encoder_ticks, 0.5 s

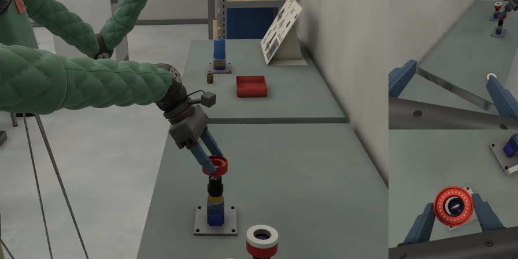R joints 39 90 -64 134 -143 68 90, 556 -522 166, 47 -27 -84, -51 -86 0, 57. L joints 36 33 -8 122 -94 86 -43, 699 180 461, 30 -82 -49, -92 -11 -38, 110. Torso joints 825. Camera 300 -1414 672, 21 88 -42, 97 -25 -3
2491,3073,1318,3574,419,2822,3069,57,2460,2426,1954,3435,976,3024,1557,110,825

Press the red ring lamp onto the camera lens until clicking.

2472,3059,1306,3560,388,2811,3084,47,2460,2426,1954,3435,976,3024,1557,110,825
